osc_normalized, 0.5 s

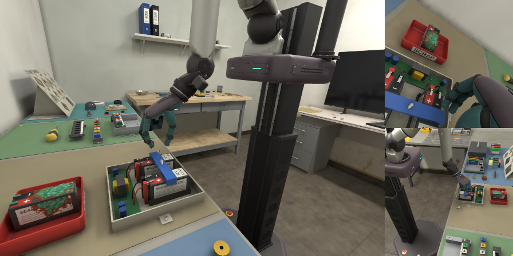R 469 70 103, 0 1 -100, 98 -21 0, 27, tips 15 26 125, 24 68 125, 6 68 125, -10 40 64, -21 38 57. Base. Camera 595 512 298, -44 -84 -31, -89 45 4

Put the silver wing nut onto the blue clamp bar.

[-0.093, -0.469, -0.097, -0.001, -0.001, -0.500, 0.42, -0.001, -0.008, 0.002, 0.000, 0.000, 0.000, 0.000, 0.000, 0.000, 0.000, 0.000, 0.012, -0.002, 0.005, 0.013, 0.000, 0.000, 0.000]
